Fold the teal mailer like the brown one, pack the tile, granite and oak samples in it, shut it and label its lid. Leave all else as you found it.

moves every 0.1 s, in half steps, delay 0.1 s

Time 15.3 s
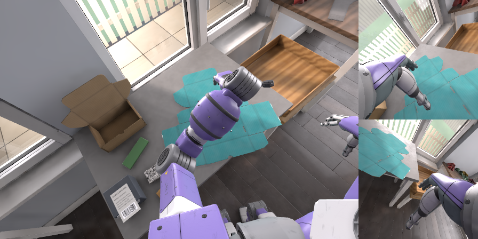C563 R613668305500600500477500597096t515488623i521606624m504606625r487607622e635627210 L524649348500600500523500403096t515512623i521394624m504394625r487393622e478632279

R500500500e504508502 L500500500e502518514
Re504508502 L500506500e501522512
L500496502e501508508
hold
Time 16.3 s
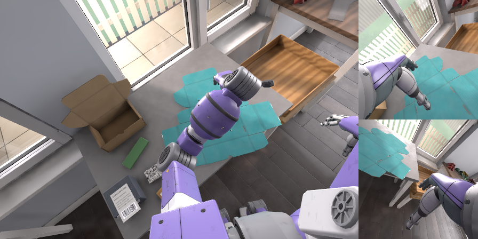C563 R613668305500600500477500597096t515488623i521606624m504606625r487607622e636628210 L524649348500600500523500403096t515512623i521394624m504394625r487393622e478635281

Ri496500500m501447477r501452490
Ri495500500m502449460r502439461
Rm502471457r502459450
Rm501491473r502485464
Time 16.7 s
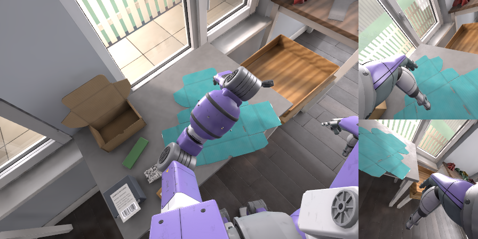C563 R613668305500600500477500597073t515488623i516605624m505548593r489546595e636628210 L524649348500600500523500403096t515512623i521394624m504394625r487393622e478635281

Rm500499490r501498482
Rm500500497r500500492
hold
hold
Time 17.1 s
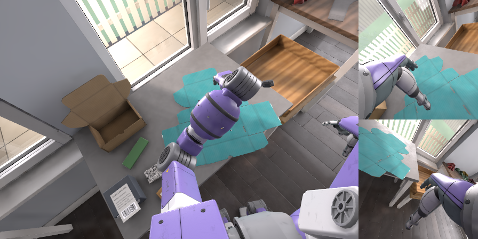C563 R613668305500600500477500597072t515488623i515605624m506544575r490540567e636628210 L524649348500600500523500403096t515512623i521394624m504394625r487393622e478635281

hold
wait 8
Re521480504
Re554444510
Re572420514
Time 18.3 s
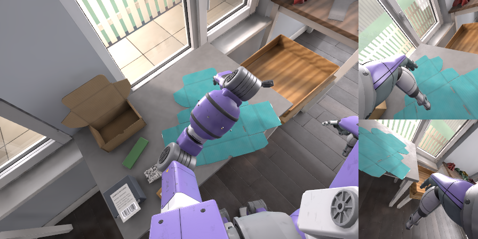C563 R613668305500600500477500597072t515488623i515605624m506544575r490541566e641623211 L524649348500600500523500403096t515512623i521394624m504394625r487393622e478635281

Re569416522
Re564414531
R500500500e557416536
Re551420538
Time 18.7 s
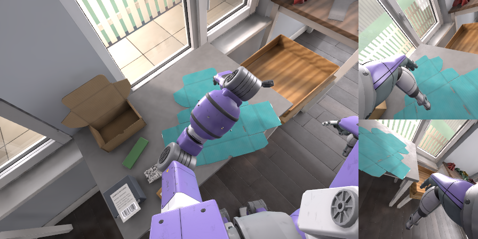C563 R613668305500600500477500597072t515488623i515605624m506544575r490541566e654606217 L524649348500600500523500403096t515512623i521394624m504394625r487393622e478635281

Re541424543
Re534432546
R498498502t500502501i500494502e528438547
R483502528502502500500t500507502i500487502e524478564 L492508497500512500500e470492498
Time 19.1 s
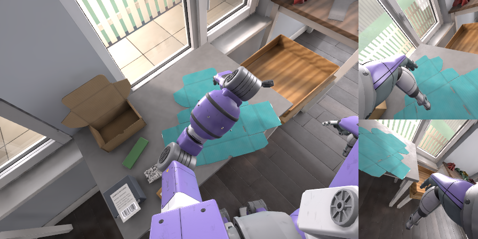C563 R613668305500600500477500597071t515488623i515604624m506544575r490541566e661592226 L524649348500600500523500403096t515512623i521394624m504394625r487393622e478635281

R465506561506504499500t500512501i500484498e518524588 L481520490498528500500e440490489
R451506582508506499500t500513501i500489495e513538613 L473524489498538502500e435494479
R449504583508506499500t500509500i500491488e507520628 L475524489498538500500e445500474
R459504561506506499500i500496492e503502610 L481522490498532500500
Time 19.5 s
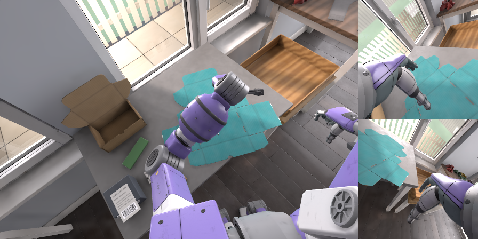C563 R605669319500600504480496598046t515503626i515585619m506544575r490541566e664596248 L519653346499600499501499400096t515512623i521394624m504394625r487393622e466634278

R470504534506506501500t500502496i500496492e497494577 L485514494498522500500
R476504515506504501500t500506491i500496493e495482563 L489508495498516500500
R479504511506504499500t501511484e496476565 L491508493498514500500e492508485
R483504512506506499500t501512494i501495499m500500499r500500499e494502535 L491508495500514500500
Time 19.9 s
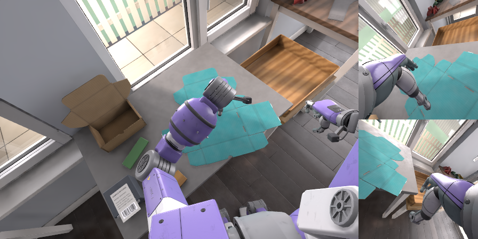C563 R599670325500600508483492598038t516509619i515579610m506544575r490541566e664594260 L517655345498600498488498401096t515512623i521394624m504394625r487393622e462634275

R478504515506506499500t499498500i500500499m500499500r500499500e490554499 L489512495500516500500
R457508513508508501500t499500496i500501500e475614473 L483516492498524500500
R439512511512510501500t500505496i501495498m500500499r500500499e456644469 L478522488498532500500
R432512508516510500500t500500495i500501500m500501500r500501500 L473524489498538500500
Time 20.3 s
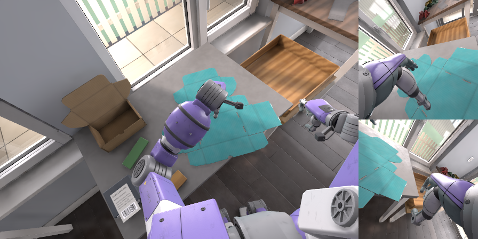C563 R593671328501599513489487598031t516514612i516578608m506543574r490540566e661603262 L515658344498600498473497404096t515512623i521394624m504394625r487393622e459635272

R436514500516510500500t500502499i500498499 L472528487498540502500
R440512489516512500500t500498498i499504501m500500501 L473524489498540502500
R445512478516512500500 L475526489498538500500
R450512466516512500500 L475526489498538500500
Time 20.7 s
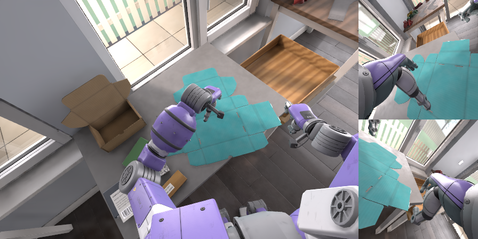C563 R580673327503597524497476597030t516516609i516578608m506544575r490541566e649629256 L509663341496600497448496415096t515512623i521394624m504394625r487393622e451633268

R450514450516512498500e444556452 L474526487498540500500
R456514431514512498500 L474524487496540502500
R460512420514512500500 L474524487496538502500
R460514418516514500500 L474526487498540500500
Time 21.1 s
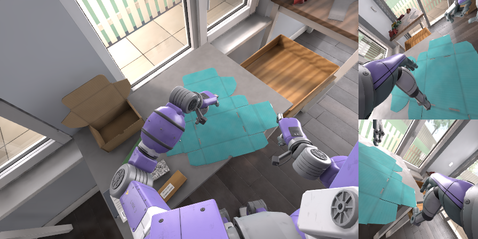C563 R571676316506594534504466594031t516515608i516579609m506544575r490541566e637641246 L504669339494600497426494433096t515512623i521394624m504394625r487393622e447630265

R462512432514512498500e458524449 L472524487498540500500
R475506463508506499500e478512482 L473524489498540502500
L477522493498536502500
L487514495498522500500
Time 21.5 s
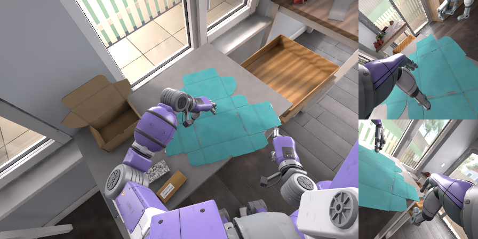C563 R565677305508591541511458590031t516515608i516579609m506544575r490541566e629646235 L498674336492600498409492459096t515512623i521394624m504394625r487393622e444628265

R500502502500500500500 L496506496
R500500500
hold
hold
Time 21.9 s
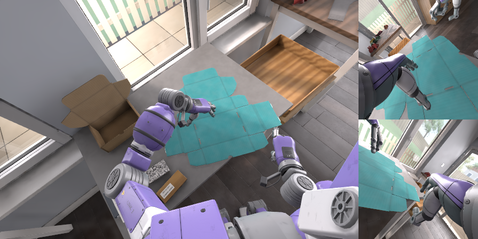C563 R565678305508591541511458590031t516515608i516579609m506544575r490541566e629646235 L497675335493600497408492462096t515512623i521394624m504394625r487393622e444628265

Re509500527
Re516498552
Re520496564
R498502500e511496559 L500500500500502500500
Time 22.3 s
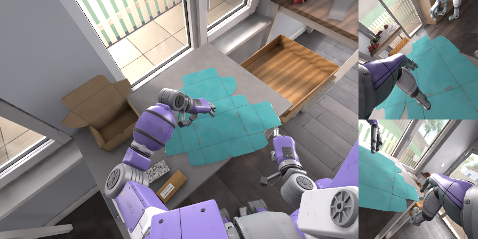C563 R565678305508591541511458590031t516515608i516579609m506544575r490541566e632645243 L497675335493600497408492462096t515512623i521394624m504394625r487393622e444628265

R476514501508506499500e473518531 L494518497500512502500
R446528502518514500500e426544503 L485538494500524502500
R426540501522520499500e399554496 L481558492498524502500
R423544499524520499500e393548495 L483566494498516500500
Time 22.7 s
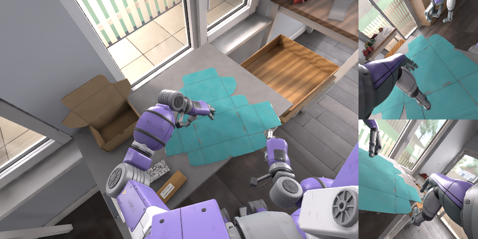C563 R556682305513586549518449584031t516515608i516579609m506544575r490541566e620652247 L495682334491600498404491474096t515512623i521394624m504394625r487393622e445629265

R431546498518514500500e406534485 L492562497
R439550493 L498552498
R459536495502502500500 L496544496
R484516498 L491544495
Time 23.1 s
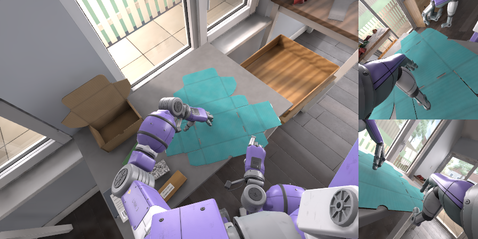C563 R544691305517582555523442578031t516515608i516579609m506544575r490541566e604657244 L493693334491600498403491476096t515512623i521394624m504394625r487393622e448632265

L491532495
L493528493498500504500
hold
Lm499502503
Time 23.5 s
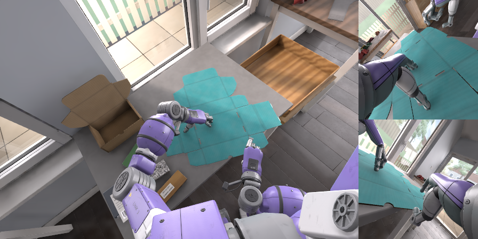C563 R544692305517582555523442578031t516515608i516579609m506544575r490541566e604657244 L493694334495600500403495476096t515512623i521394624m505392623r487393622e448633263

Lm498502503
Lm498502504
hold
R498500504 Lm498502504
hold
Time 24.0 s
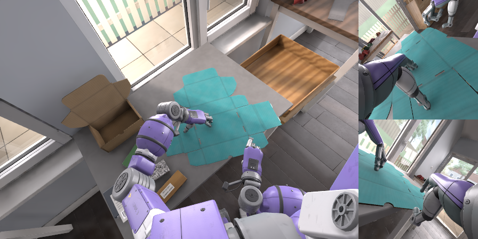C563 R544692304516582555523442578031t516515608i516579609m506544575r490541566e604657244 L493694334496600501403496476096t515512623i521394624m504393624r487393622e447633263

Lm498503503
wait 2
R499522506
R497542512
R493538529
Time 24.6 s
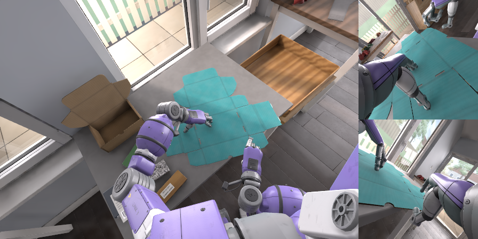C563 R543693305516582555523442578031t516515608i516579609m506544575r490541566e603658244 L493694334496600501403497476096t515512623i521394624m504393625r487393622e447633263

R491522541498500502500
R490506535 Lm498503503
R494496519
R499478508
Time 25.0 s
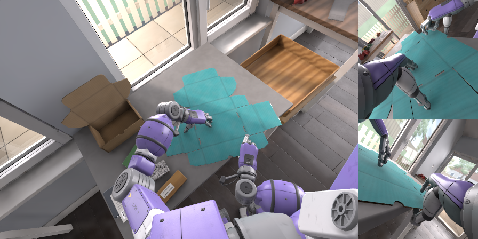C563 R542698311516582555524443579031t516515608i516579609m506544575r490541566e600658248 L493694334496600501403497476096t515512623i521394624m504393625r487393622e447633263

R501466506500498500500 Lm498503502
R499466506494490501500
R495474509488480501500
R494478515482480504500t500501499e535492522 Lm498504502
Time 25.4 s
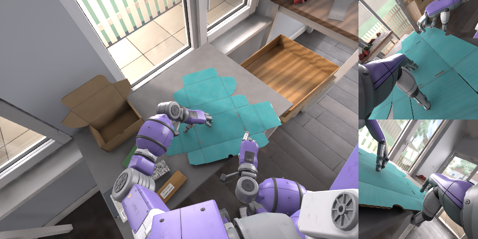C563 R541693312513584553520445581033t516514609i516579609m506544575r490541566e604657249 L493694334496600501403497476096t515512623i521394624m504393625r487393622e447633263

R493476523480484504500
R493476525480486504500t499502498
R493480523482488504500
R492482521482488502500t501503498
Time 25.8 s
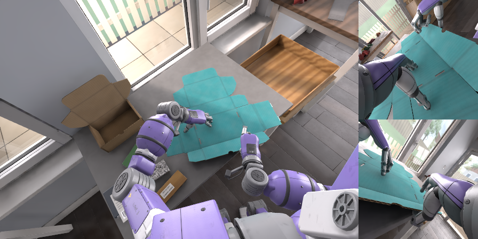C563 R540689315505590543511456589033t515513608i516579609m506544575r490541566e608656253 L493694334496600501403496476096t515512623i521394624m504393625r487393622e447633263

R493482523480488502500
R491484525480488502500
R491486529480490500500
R491490529480488500500
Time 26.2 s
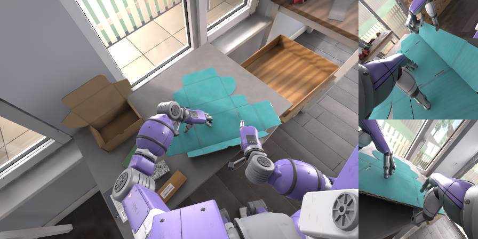C563 R538686319501595532503468595032t515515608i516579609m506544575r490541566e609656259 L493694334496600501403496476096t515512623i521394624m504393625r487393622e447633263

R490490531480488500500
R485492544478482501500e496490555 Lm499505503
R481496557480478498500t501502499e494486565
R477502565486474500500
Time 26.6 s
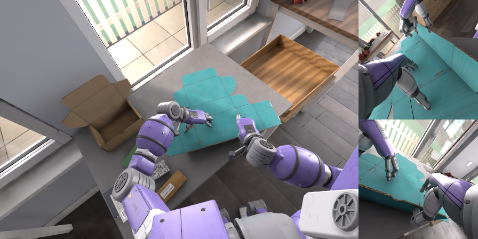C563 R536685324499598520495480598031t515515608i516579609m506544575r490541566e609655265 L493694334496600501403496476096t515512623i521394624m503393625r487393622e447633263

R479512561494476501500t502502499
R482522556498482500500
R486532548500490500500t501501499
R491534539
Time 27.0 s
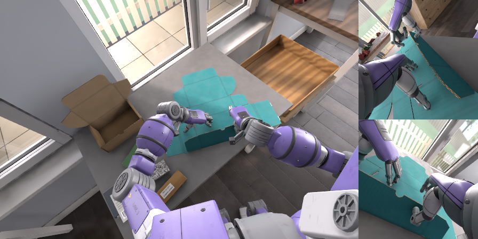C563 R532686335497599514479486597031t516515607i516579609m506544575r490541566e608652275 L493694334496600501403496476096t515512623i521394624m503393625r487393622e447633263

R495532529 Lm500506503
R496534521
R498536518
R500534514 Lm503506502
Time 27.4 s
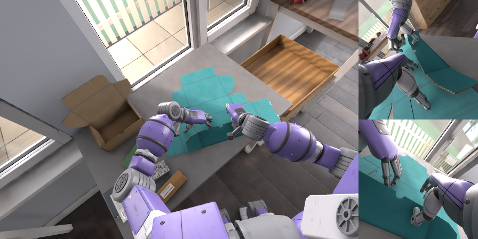C563 R530689340496599513477486596031t514515607i516579609m506544575r490541566e606651278 L493694334496600501403496476096t515512623i521394624m501393625r487393622e448633263

Rt503501501
Lm504506502
Rt504501501
R503530512t505501501 Lm505507503
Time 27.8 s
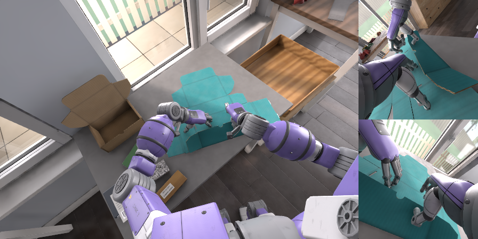C563 R530689340496599512477487596032t514514607i516579609m506544575r490541566e606651278 L493694334496600502403496475096t515512623i521394624m501393625r487393622e448633263

R506516501
R509498489 Lm505507503
R511480471t504501501e520500486 Lm505507503
R513462458502498500500e527496489
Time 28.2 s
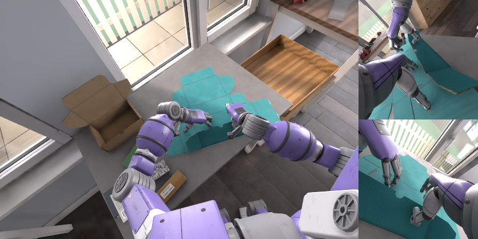C563 R531688339496599513477487596031t517515607i516579609m506544575r490541566e608651277 L493694335496600501403497475096t515512623i521394624m504393625r487393622e447633263

R518450478500488498500
R522448512496478498500t500501501 L497522490
R524460546496468498500t499501500 L502502496
R522476566498464498500t497500500 L506478499m503508502
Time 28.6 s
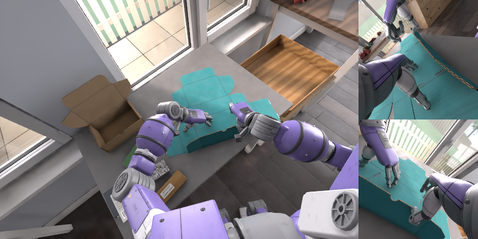C563 R535677337495599512466487593031t519516609i516579609m506544575r490541566e615647282 L493694334496600501403496475096t515512623i521394624m504392625r487393622e447633263

R521490578500464500500t497499499 L511458511495500509500
R518496586500462500500 L513446527497494506500m499500499
R516506587498462500500 L515460545496482504500m498495498
R514514583498464500500 L519480558498470502500m498494498
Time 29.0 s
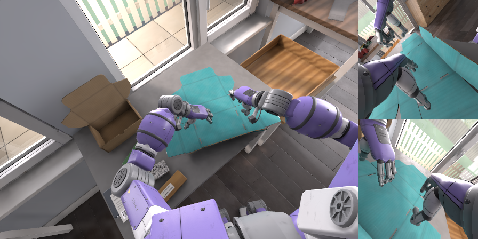C563 R538675353494599510442488581031t516515608i516579609m506544575r490541566e621637293 L495685338491600498404491473096t515512623i521394624m506399627r487393622e449630268

R509520577498464500500 L522494568498464502500m498496499
R504524572498464500500 L525500572498464502500
R502526570500462500500 L525502576500466502500
R502528570500462498500 L525504574500466502500
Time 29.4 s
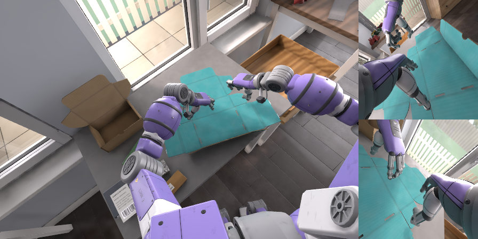C563 R540678367492599507425489566031t516515608i516579609m506544575r490541566e619631301 L499684350491599494413489453096t515512623i521394624m504394625r487393622e455629275

R502528572500462498500 L525506574500464502500
R502528570500464498500 L522510570500464502500
R502526552500472498500 L516516550500474502500
R500522538500478498500 L512518533502486502500
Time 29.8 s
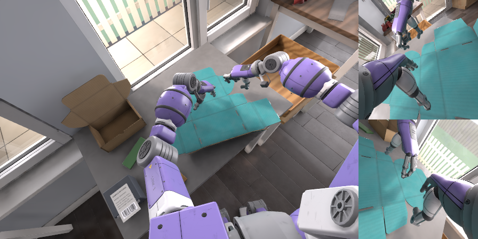C563 R540683382491600504411490544031t516515608i516579609m506544575r490541566e606626311 L503685365491599491427488433096t515512623i521394624m504394625r487393622e467626285

R502522532500480498500 L509522523502490500500
R501520528500482500500 L506520519500492500500
R502520520500488500500 L504520514
R501516506500494498500e418450522 L501520506
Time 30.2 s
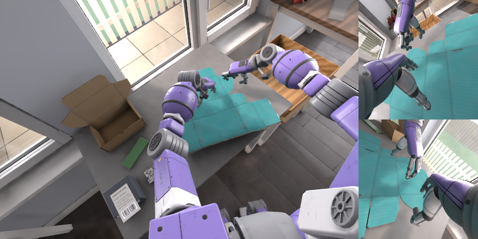C563 R540687390490599502405490529031t516515608i516579609m506544575r490541566e584617319 L506689371492599490434487426096t515512623i521394624m504394625r487393622e475624290

Re455472509 L500520500
L500516498
L502510500
hold
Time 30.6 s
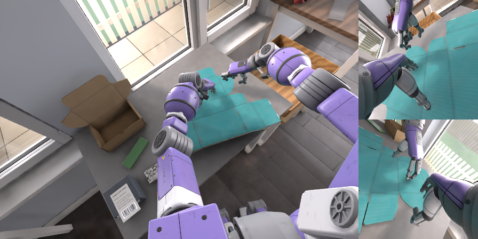C563 R540689390491600502404491528032t516515608i516579609m506544575r490541566e578613320 L505692371492599491434487426096t515512623i521394624m504394625r487393622e477624290

hold
R502502500
hold
Re494496501
Re480486504
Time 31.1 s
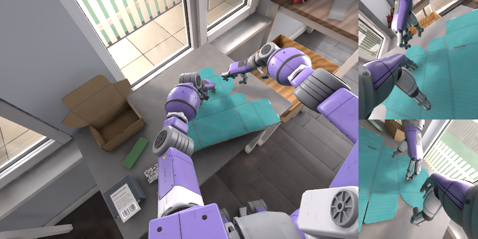C563 R540689390491600502404491528032t516515608i516579609m506544575r490541566e578613320 L506692372492599491434487426096t515512623i521394624m504394625r487393622e477624290

Re475482507
R498500500
Re490494503 L498500500500498500500
R500500502e492498503 L500500500
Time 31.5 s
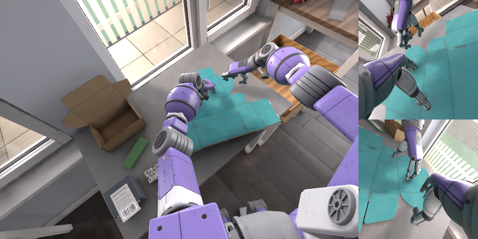C563 R540689390491600502404491528032t516515608i516579609m506544575r490541566e575610321 L506692372492599491434487426096t515512623i521394624m504394625r487393622e476625290

Re496500502
hold
R500500500
hold
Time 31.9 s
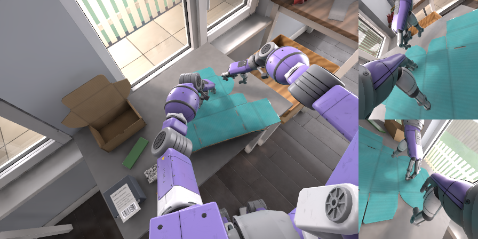C563 R540689390491600502404491528032t516515608i516579609m506544575r490541566e574610321 L506692371492599491435487425096t515512623i521394624m504394625r487393622e476626290

hold
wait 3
R498500500498500502500
R498498500
R500498498498498502500e536528494
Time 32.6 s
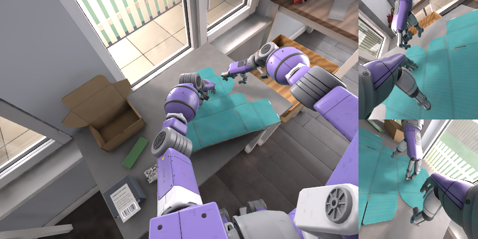C563 R540689390491600501404491528032t516515608i516579609m506544575r490541566e577612321 L506692371492599491435487425096t515512623i521394624m504394625r487393622e476626290

R498492498e547534490
R503492494e555540485
R503486490e552534484
R506486485e552534482
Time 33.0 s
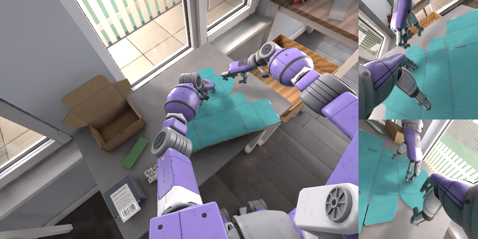C563 R540687389490600501404490527032t516515608i516579609m506544575r490541566e587619318 L506692372492599491435487425096t515512623i521394624m504394625r487393622e476626290

R506484483500500500500e550532480
R506484483e544526481
R506484483502502498500e536520484
R506488485
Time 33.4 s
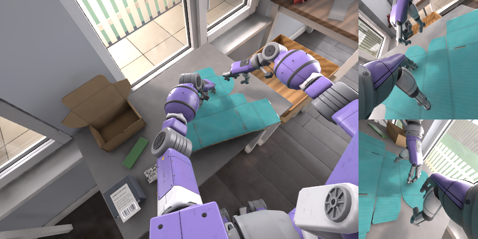C563 R541684386491600502404491528032t516515608i516579609m506544575r490541566e596625315 L506692371492599491435487425096t515512623i521394624m504394625r487393622e476626290

R503492492 L500500500
hold
hold
R500500500
hold
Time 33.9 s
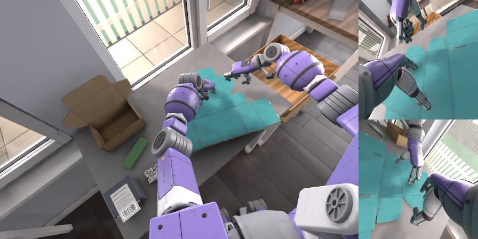C563 R541683385491600502404491528032t516515608i516579609m506544575r490541566e598626314 L506692371492599491435487425096t515512623i521394624m504394625r487393622e476626290

hold
R500498500 L500496500
R500496500e510512501 Le484510500
Re519522504 Le474522501
R500500500e523532505 L500500500e470534502
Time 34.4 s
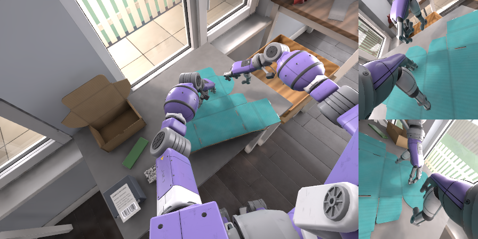C563 R542683385491600502404491528032t516515608i516579609m506544575r490541566e599626314 L506692371492599491435487425096t515512623i521394624m504394625r487393622e475626290

Re523534507 Le470538502
Re523538507 L500496502e472540503
Re523540509 Le472542503
Re521538510 Le474542505
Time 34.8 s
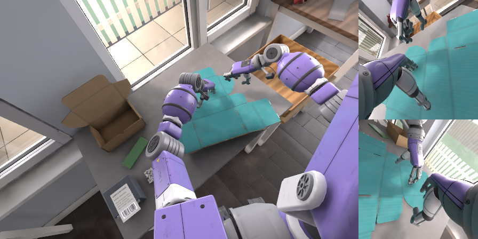C563 R541683385492600502404491528032t516515608i516579609m506544575r490541566e604636315 L506692371492599491435488425096t515512623i521394624m504394625r487393622e467636290

Re517538510 L500498500e477540507
R502500500e515536510 L500500500e481538506
R500500500e513532509 Le485532506
Re509526509 L500500500e489528505
